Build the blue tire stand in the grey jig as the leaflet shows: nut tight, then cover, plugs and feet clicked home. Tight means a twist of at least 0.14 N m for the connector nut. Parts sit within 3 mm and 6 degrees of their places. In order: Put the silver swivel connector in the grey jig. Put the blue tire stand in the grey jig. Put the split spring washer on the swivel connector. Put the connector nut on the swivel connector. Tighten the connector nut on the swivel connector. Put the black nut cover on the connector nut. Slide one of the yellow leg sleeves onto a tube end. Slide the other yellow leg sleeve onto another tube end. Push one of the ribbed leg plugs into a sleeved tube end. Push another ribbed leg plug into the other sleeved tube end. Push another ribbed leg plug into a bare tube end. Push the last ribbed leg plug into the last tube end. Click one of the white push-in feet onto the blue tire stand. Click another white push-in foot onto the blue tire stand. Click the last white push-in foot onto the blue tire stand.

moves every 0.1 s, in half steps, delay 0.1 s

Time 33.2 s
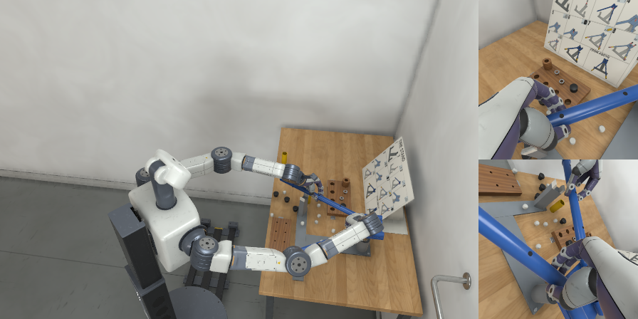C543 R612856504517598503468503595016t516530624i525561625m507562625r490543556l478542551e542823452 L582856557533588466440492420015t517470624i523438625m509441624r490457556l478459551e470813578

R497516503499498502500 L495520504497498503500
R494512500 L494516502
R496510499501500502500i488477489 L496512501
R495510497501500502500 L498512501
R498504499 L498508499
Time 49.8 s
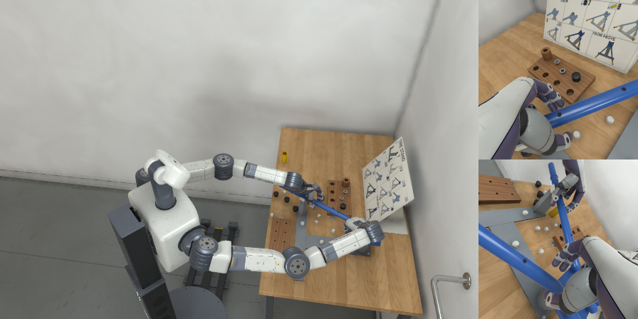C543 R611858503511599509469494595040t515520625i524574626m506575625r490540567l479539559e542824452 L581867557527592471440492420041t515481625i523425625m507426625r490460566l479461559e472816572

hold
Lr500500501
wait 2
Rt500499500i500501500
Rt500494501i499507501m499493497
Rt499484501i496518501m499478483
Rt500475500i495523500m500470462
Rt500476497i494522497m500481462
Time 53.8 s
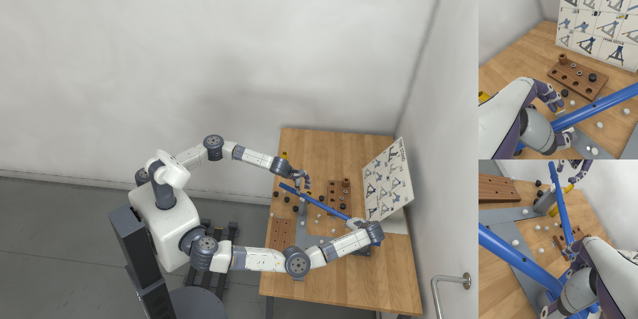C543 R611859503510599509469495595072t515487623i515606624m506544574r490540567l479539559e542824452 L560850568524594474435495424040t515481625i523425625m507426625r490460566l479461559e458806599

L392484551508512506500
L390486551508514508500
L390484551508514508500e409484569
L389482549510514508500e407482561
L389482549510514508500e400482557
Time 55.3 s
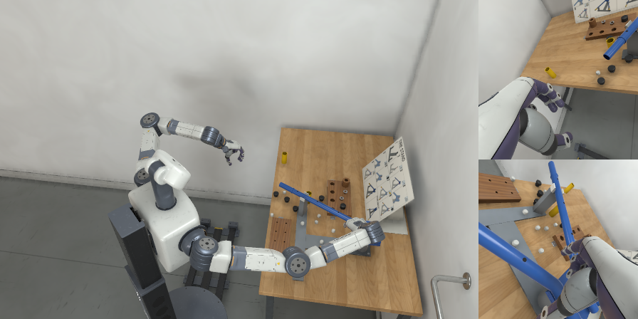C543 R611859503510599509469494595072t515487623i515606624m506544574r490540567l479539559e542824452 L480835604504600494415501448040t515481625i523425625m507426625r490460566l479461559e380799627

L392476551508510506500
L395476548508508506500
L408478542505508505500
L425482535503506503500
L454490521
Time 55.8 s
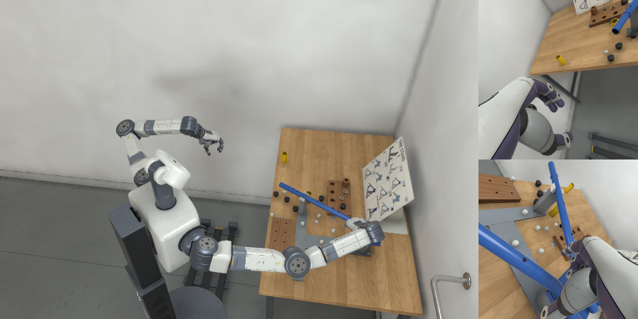C543 R611859503510599509469494595072t515487623i515606624m506544574r490540567l479539559e542824452 L456829615501600500411501454040t515481625i523426625m507426625r490460566l479461559e355803619

L482496509
hold
hold
hold
hold
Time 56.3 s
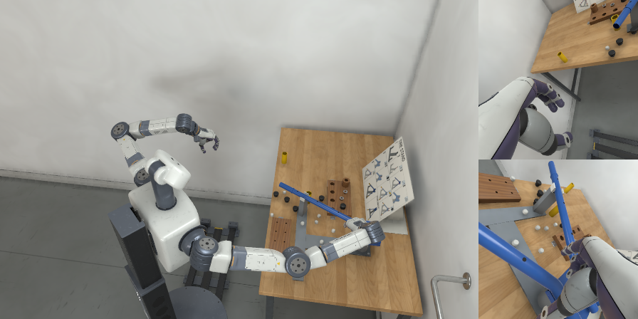C543 R611859503510599509469494595072t515487623i515606624m506544574r490540567l479539559e542824452 L453829616500600500411500454040t515481625i523425625m507426625r490460566l479461559e352804618

hold
L502502501
hold
L501502502
hold
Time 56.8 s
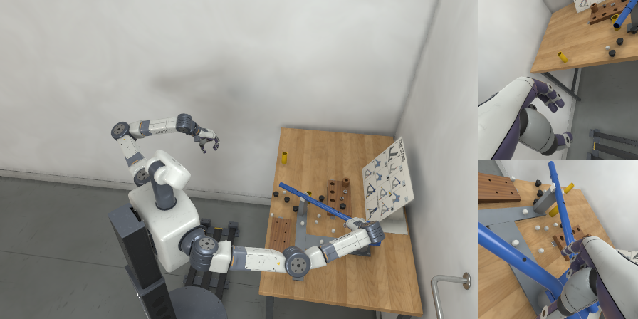C543 R611859503510599509469495595072t515487623i515606624m506544574r490540567l479539559e542824452 L454829616500600500411500454040t515481625i523425625m507426625r490460566l479461559e353804618

hold
hold
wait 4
B501501500
B506506500
B514514500
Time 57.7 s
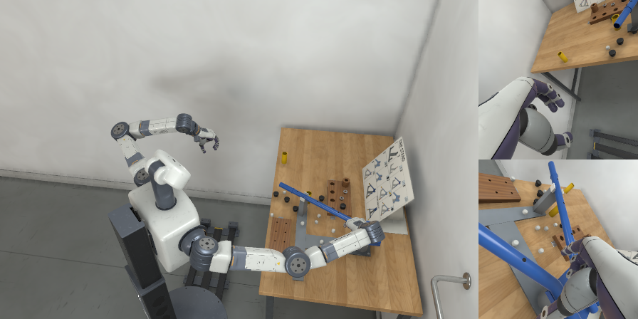C543 R611859504510599509469494595072t515487623i515606624m506544574r490540567l479539559e542824453 L454829617500600500411500454040t515481625i523426625m507426625r490460566l479461559e353804619

B523522499
B530530499
B537537499
B542541499
B545545499
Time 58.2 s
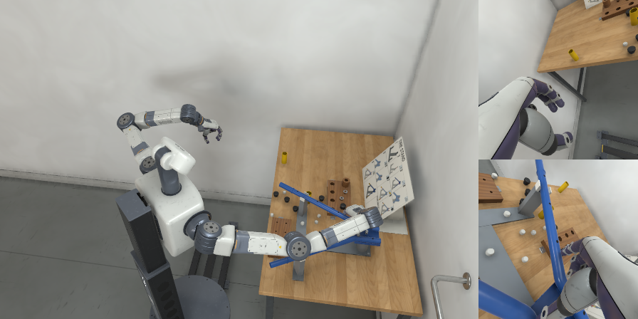C543 R615859527511599509469494595072t515487623i515606624m506544574r490540567l479539559e546824476 L458829641500600500411500455040t515481625i523425625m507426625r490460566l479461559e357804643

B547547499
B546546499
B545545499
B541540499
B535535499
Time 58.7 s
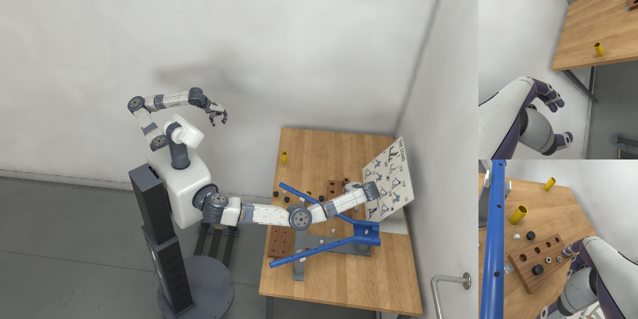C543 R621859560511599509469495595072t515487623i515606624m506544574r490540567l479539559e552824509 L464830675500600499411500455040t515481625i523425625m507426625r490460566l479461559e363804676

B529529499
B521521499
B512513500
hold
hold
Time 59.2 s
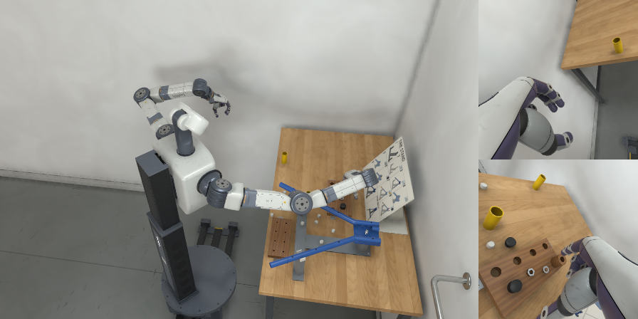C543 R623859574510599509470495595072t515487623i515606624m506544574r490540567l479539559e554824523 L467830689500600499411500455040t515481625i523425625m507426625r490460566l479461559e366804691

hold
hold
hold
hold
hold
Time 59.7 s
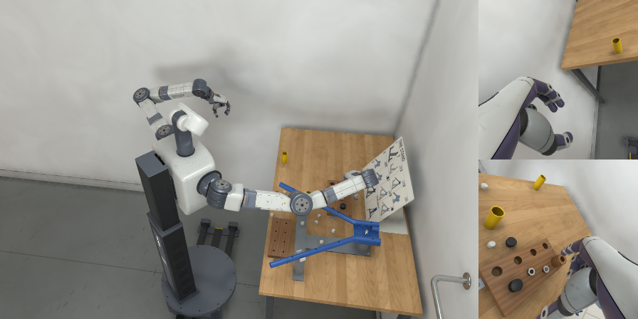C543 R623859573511599509470495595072t515487623i515606624m506544574r490540567l479539559e554824522 L467829688500600499411500455040t515481625i523426625m507426625r490460566l479461559e366804690

hold
hold
hold
hold
hold
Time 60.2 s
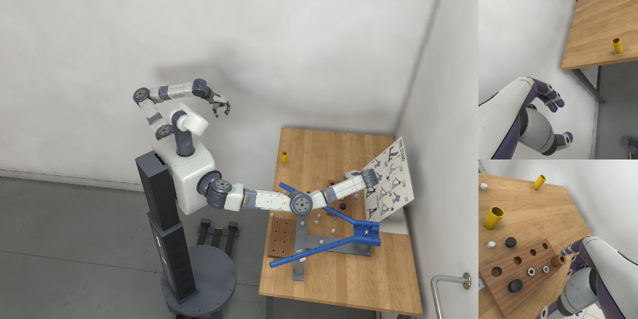C543 R623859573511599509470494595072t515487623i515606624m506544574r490540567l479539559e554824523 L467829688500600500411500455040t515481625i523426625m507426625r490460566l479461559e366804690

hold
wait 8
R503510512501512502500t501505502i500492502
R505520526501526504500t501511502i500489502
R507528531499534504500t500511501i500491501
R507524531499538504500t500507502i500489501m500500499r500500499l500500499
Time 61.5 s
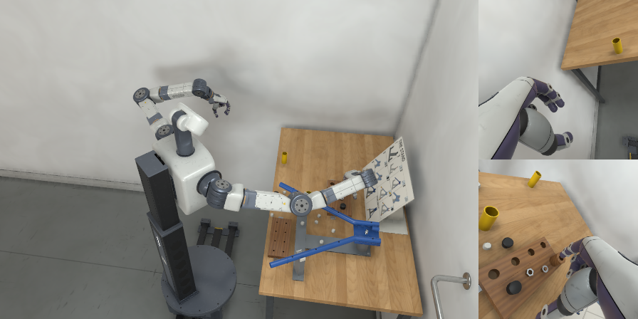C543 R624861576510599508480494598060t516496625i515596625m506544574r490540567l479539559e553828522 L467829688500600500411500455040t515481625i523425625m507426625r490460566l479461559e366804690

R506522528499538504500t500501500i500496500m500499500l500500501
R505522526501538504500t500505499i500496498m500500501l500500501
R506522523501538504500t500506496i500498496m500500501
R506522523499538504500t500507499i500493500m500500499l500500499
R504520524499538504500t500518500i501479492m500500497r500500498l500500497
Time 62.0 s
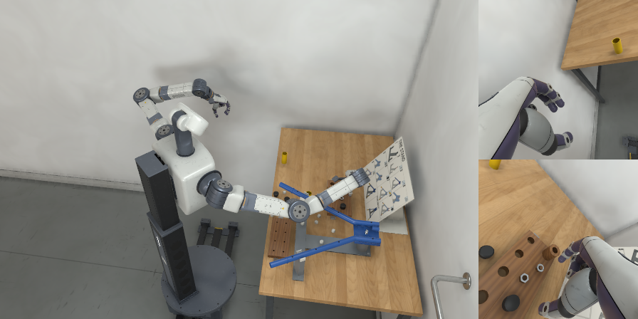C543 R625866582508600505509494599047t515504624i515588624m506543575r490540566l479539560e551834520 L467829688500600499411500455040t515481625i523425625m507426625r490460566l479461559e366804690

R503520524499538504500t500500498i500497492m500501500r500500501l500500499
R504518524501538502500t500499492i500505492m500500501r500500501l500500501
R504518524501536502500t500498489i500507493
R507518525499538504500t499503489i500499492
R507520525499538504500t500504491i500496494
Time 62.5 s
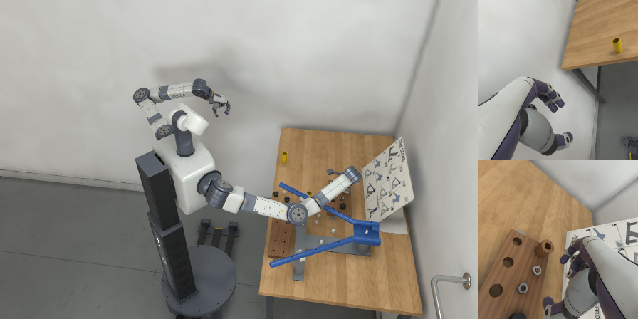C543 R626871588506600502543495590036t515512615i516581612m506543574r490540566l478539560e549839520 L467829688500600500411500455040t515481625i523425625m507426625r490460566l479461559e366804690

R506520528499538504500t501505493i501495497
R505522526499538504500t501505496i501495499
R506526523499538504500t501504498i501495500
R506532521499538504500t500505500i500495500
R504538515499536502500i500496500
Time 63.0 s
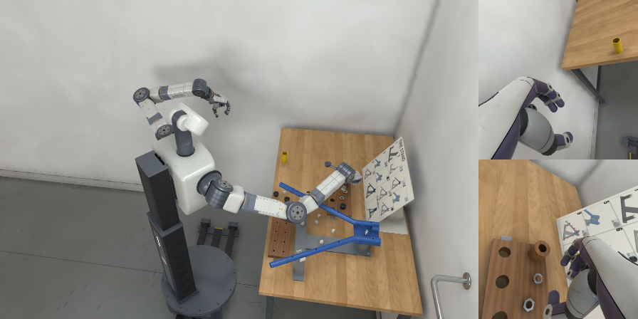C543 R628877594502600500569499572025t516519606i517573608m506543574r490540566l478539560e548841525 L467829688500600500411500455040t515481625i523425625m507426625r490460566l479461559e366804690

R503540510501532502500t500503500
R501528504500520500500t501502500
Rt501502500
Rt500502499i501496499m500500499r500500499l501500499
R500500500500500500500t500501500i500500501m500501500r499500500l501500500
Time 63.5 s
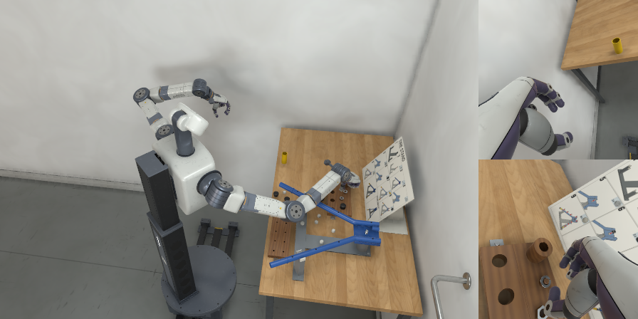C543 R628883596500600500581500558018t517523607i517570607m506543574r490540566l478539560e547844527 L467829688500600500411500455040t515481625i523425625m507426625r490460566l479461559e366804690

Ri500501500m500500501r499500500
R500508500m500500501r500500501
R501520502i500501500
R501530502
R502534499
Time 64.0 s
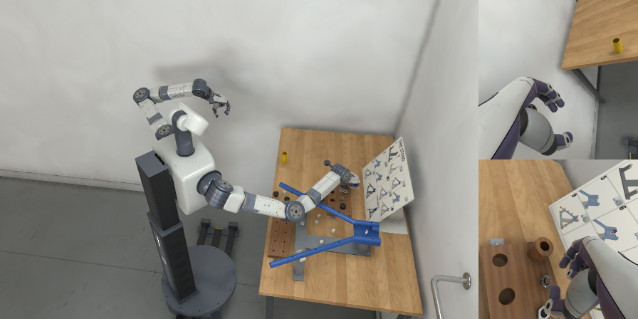C543 R628886596500600500581500558018t517524607i517570608m506544575r490540566l479539560e546845528 L467829688500600500411500455040t515481625i523425625m507426625r490460566l479461559e366804690

R502532499
R499532498
R498524501
R500514500
hold
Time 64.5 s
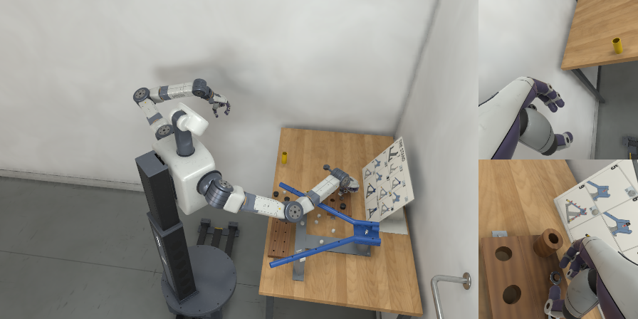C543 R628893596500600500581500558018t517524607i517570608m506544575r490540566l479539560e545847529 L467829688500600500411500455040t515481625i523426625m507426625r490460566l479461559e366804690

R500500500
Rt500505500i500495500
hold
Ri501495500
Ri501495500
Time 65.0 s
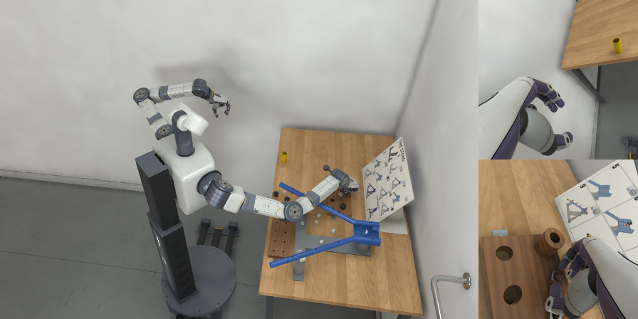C543 R628893596500600500581500558011t517529607i517565608m506544575r490540566l479539560e545847529 L467829688500600500411500455040t515481625i523425625m507426625r490460566l479461559e366804690

Ri501495500
Rt500502500i500495500
Rt500503500i500495500
Rt501500499i500499499
Rt501502498i501497498m500500498r500500498l500500499
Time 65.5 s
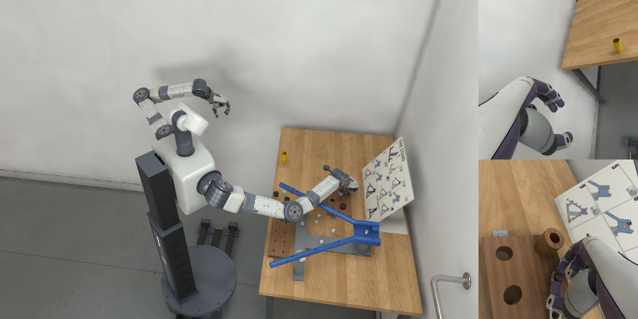C543 R628893596500600500581500558008t517530607i518560608m506544575r490540566l479539560e545847529 L467829688500600500411500455040t515481625i523425625m507426625r490460566l479461559e366804690

Rt501503498i501497498m500500497r500500497l500500497
Rt500504498i500496498m500500497r500500497
Rm500500497r500500497l501500497
Ri501495498m500500497r500500497
Rm500500497r500500497l501501498
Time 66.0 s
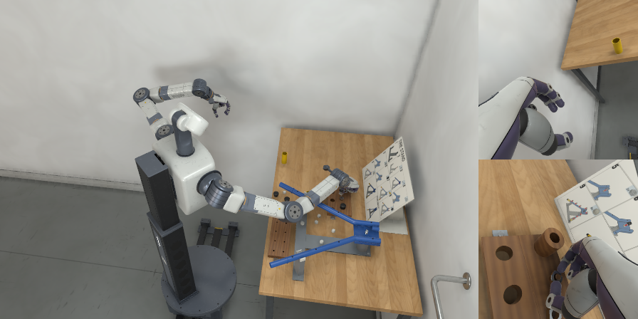C543 R628893596500600500581500558007t518531607i518561608m506544570r490540562l479539556e545847529 L467829688500600500411500455040t515481625i523426625m507426625r490460566l479461559e366804690

hold
R500498500m500500497r500501497l500501498
R500482500e507490494
R501464496500502500500e509484487
R501444475500508500500m500501498r499501499l500501499
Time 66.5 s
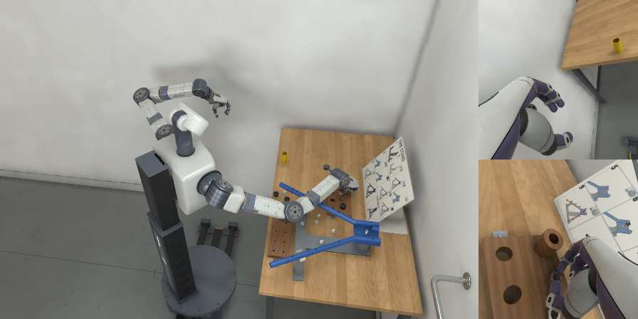C543 R628890596500600500582500558007t518531607i518561608m506544566r490541559l479540553e546845528 L467829688500600499411500455040t515481625i523425625m507426625r490460566l479461559e366804690

R503438449501514502500
R503440422501520502500
R504450403501524502500
R505458391501526502500
R504460389501528502500
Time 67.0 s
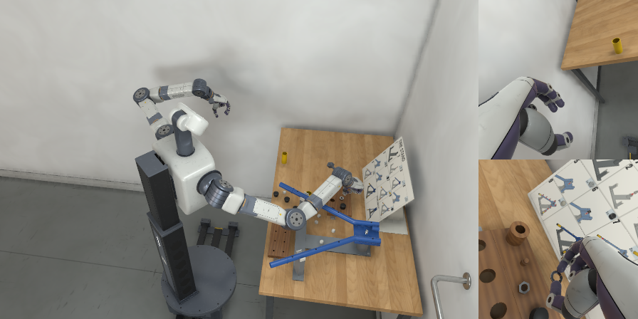C543 R629877577500600501590500543007t518531607i518561608m506545564r490541558l478541552e546843512 L467829688500600499411500455040t515481625i523426625m507426625r490460566l479461559e365804690

R503462389501530502500
R501462392500532500500
R503460391500534500500
R503460389501534502500
R503460389499532502500
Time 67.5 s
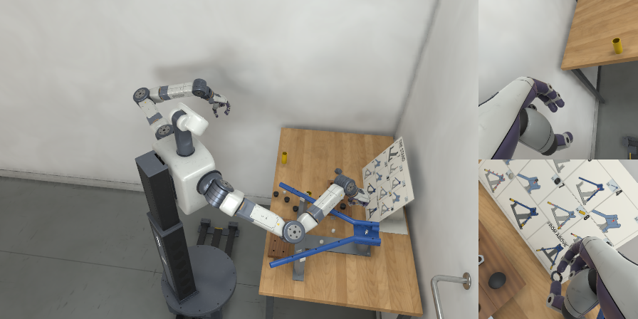C543 R630867550500600502598500517007t518531607i518561608m506545564r490541558l478541552e543840495 L467829688500600499411500455040t515481625i523425625m507426625r490460566l479461559e365804690

R503462389499530502500e487468439
R503466389501530502500
R502472387501528502500
R501480390501526502500t499502498i501494497r500501499
R501492398498522501500
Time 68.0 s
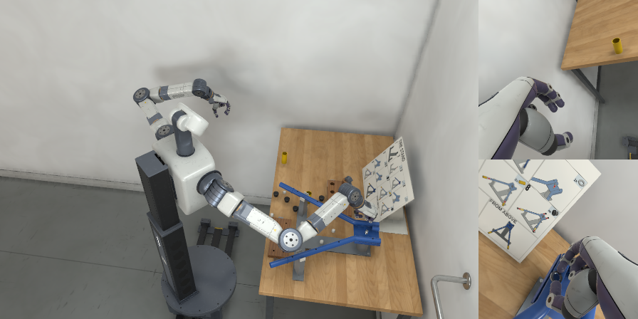C543 R631859523499600502600502493007t518531607i518561608m506545564r490542558l478541552e539833480 L467829688500600499411500455040t515481625i523425625m507426625r490460566l479461559e366804690

R501512423498518501500
R503526449500512500500
R502522477
R502510491500502500500
hold
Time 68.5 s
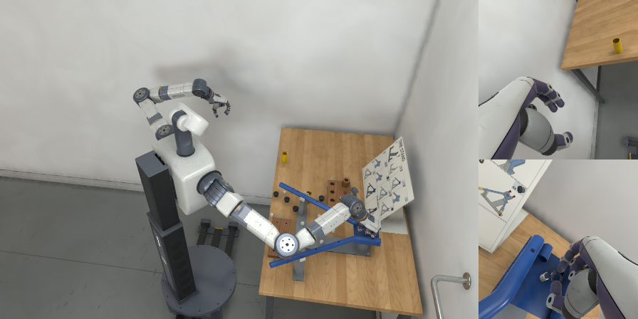C543 R631863511499600502599502484007t518531607i518561608m506545564r490542557l478541552e536832475 L467829688500600499411500455040t515481625i523425625m507426625r490460566l479461559e366804690

hold
hold
R502504506511500501500
R503508510521500502500
R503510512525500501500
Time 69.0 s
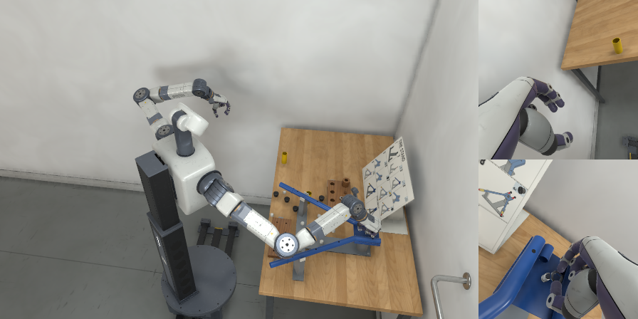C543 R631863513498600508599504484007t518531607i518561608m506545564r490542557l478541552e536833475 L467829688500600499411500455040t515481625i523426625m507426625r490460566l479461559e366804690

R503508510521500500500
R502510506513500501500
R499514502
R500516500
R500514500
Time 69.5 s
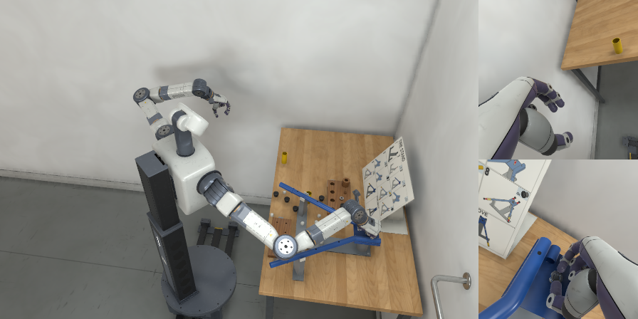C543 R631866514497598518599506484007t518531607i518561608m506545564r490542557l478541552e535834474 L467829688500600499411500455040t515481625i523425625m507426625r490460566l479461559e366804690

R500512500
hold
hold
hold
hold
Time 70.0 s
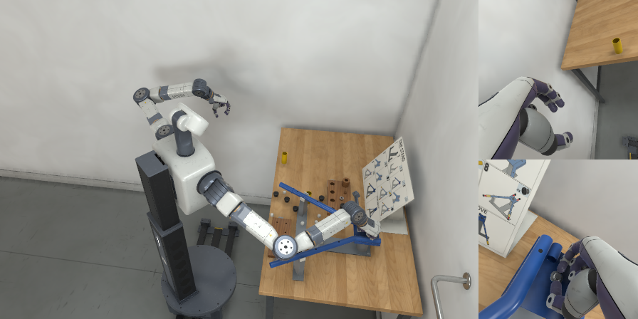C543 R631868514497598518599506484007t517531607i518561608m506545564r490542557l478541552e534834474 L467829688500600500411500455040t515481625i523426625m507426625r490460566l479461559e366804690

hold
R498498501
hold
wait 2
R500508500
R500514500
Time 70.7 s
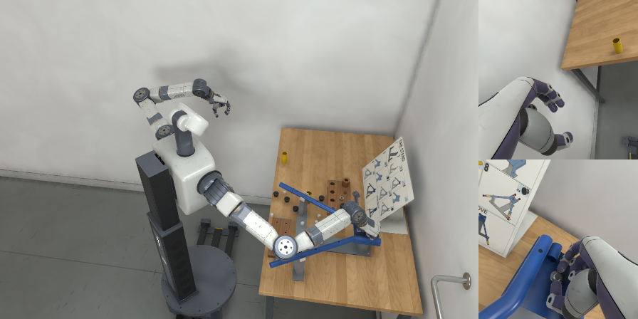C543 R631868514497598518599506484007t517531607i518561608m506545564r490542557l478541552e534834474 L467829688500600500411500455040t515481625i523426625m507426625r490460566l479461559e366804690

R498514501
hold
hold
hold
Rt499501500i500497499
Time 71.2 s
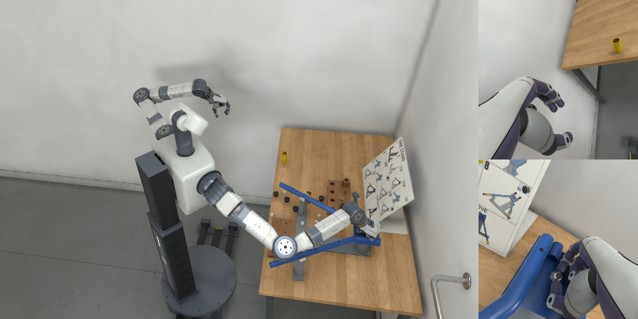C543 R631869514498598518599505485007t517531606i518562608m506545564r490542557l478541552e534835474 L467829688500600499411500455040t515481625i523425625m507426625r490460566l479461559e366804690

Rt499500500i500499500
Rt500498500i500502500
R499508498t500495500i500505500
R499508498t500494500i499508500m500499502r500499502l500500502
Rm500499505l500499504
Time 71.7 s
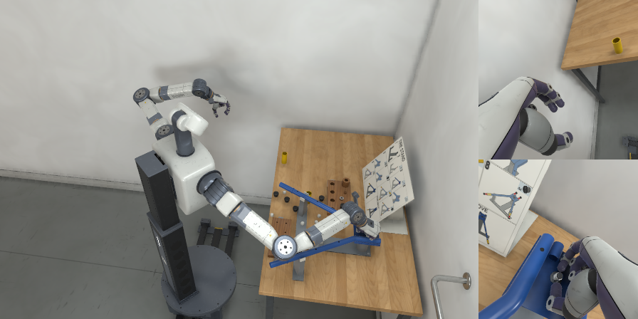C543 R631869515498598518599505485014t517526607i518567608m506544565r490542557l478541553e534835474 L466829688500600499411500455040t515481625i523425625m507426625r490460566l479461559e366804690

Ri499503499m500499507r500499508
Ri500500499m500500506r500499508l501498503
Rm500500504r500499507l501499503
Rr500500506l501499503
Rm500500501r500502506l500500502
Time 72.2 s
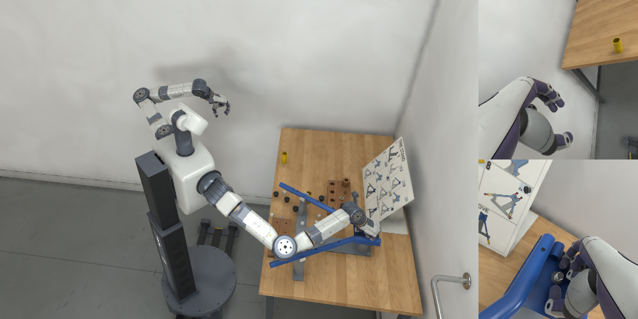C543 R631869515498598518599505485017t516525607i517569608m506543573r490539566l479539559e534835474 L466829688500600499411500455040t515481625i523425625m507426625r490460566l479461559e366804690

Rm500500501
hold
R503506495
R502490493
R502470493
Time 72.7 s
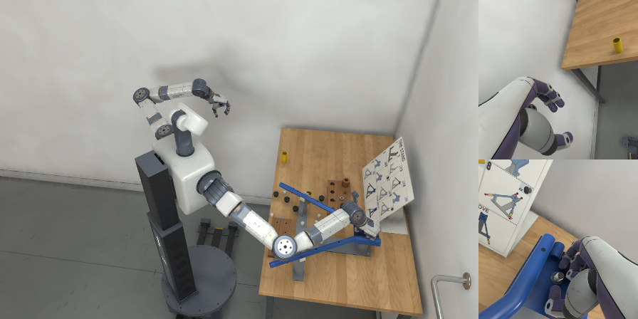C543 R631868515498598517599505485017t516525607i517569608m506543574r490541570l478539560e534835474 L467829688500600499411500455040t515481625i523425625m507426625r490460566l479461559e366804690

R500444494
R499428496r500500499
R499430496r500500498
R501442498r500500498
R501468498r500500498
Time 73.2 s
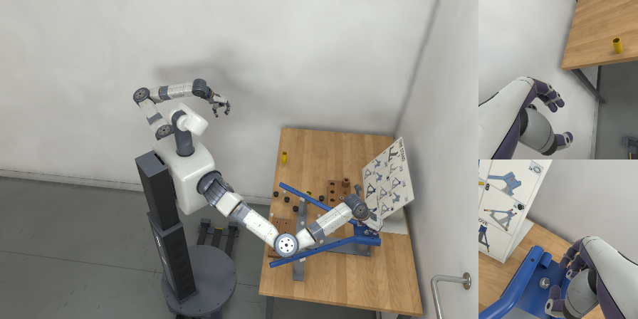C543 R631854513497598518599505484017t516525607i517569608m506543574r490541569l478539559e536830475 L467829688500600499411500455040t515481625i523425625m507426625r490460566l479461559e366804690

Rr500500498
hold
Rr500499498
hold
Rt501500501i500501502
Rt501494509i498508511
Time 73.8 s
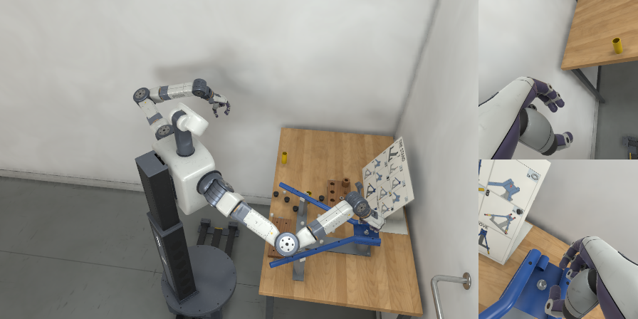C543 R631852513497598518599506484017t517524607i517569608m506543574r490540566l478539559e537830475 L467829688500600500411500455040t515481625i523425625m507426625r490460566l479461559e366804690

Rt501482517i497522517
Rt499471515i498528513
Rt500472506i500522504
Rt498482499i501513498
hold
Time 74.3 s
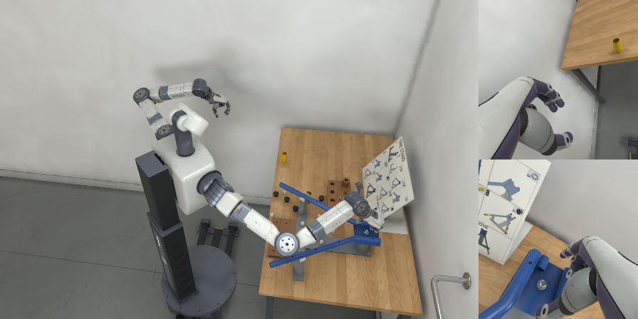C543 R631852513497598518599506484068t517491624i515603625m506543574r490540566l478539559e537830475 L467829688500600499411500455040t515481625i523425625m507426625r490460566l479461559e366804690

hold
hold
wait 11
R498502515499498498500t500507502i500495501
R496506530499494498500t500510502
R494510547498490499500i500495500
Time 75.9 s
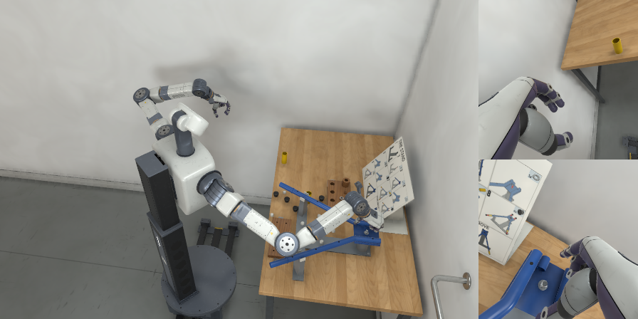C543 R631852516498598518599505486062t515494624i515597626m506543574r490540566l478539559e537830476 L467829688500600500411500455040t515481625i523426625m507426625r490460566l479461559e366804690

R493512558498488499500t500506500i500495499
R492514569496486499500t500504500
R490516575496482499500t500504500i500496499
R490518575495480497500t500504500i500499499
R490522575495478497500t500504500i500497500
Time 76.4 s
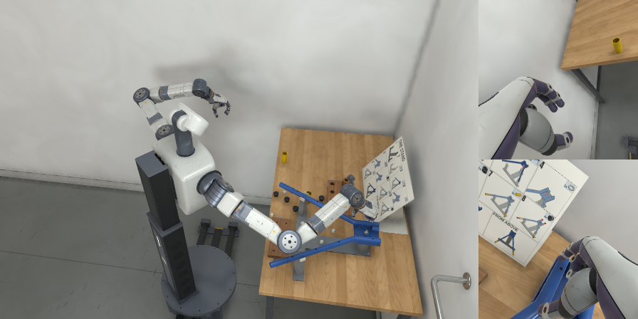C543 R629856532497599514600503499050t515502625i515590626m506543574r490540566l478539559e540834482 L467829688500600500411500455040t515481625i523425625m507426625r490460566l479461559e366804690

R490524575495478497500t500504500i500497500
R490524575495478497500t500504500i500496500
R490526575495476497500t500504500i500496500e510512530
R490528575495476497500t500504500i500496500
R491528573495476497500t500504500i500496500
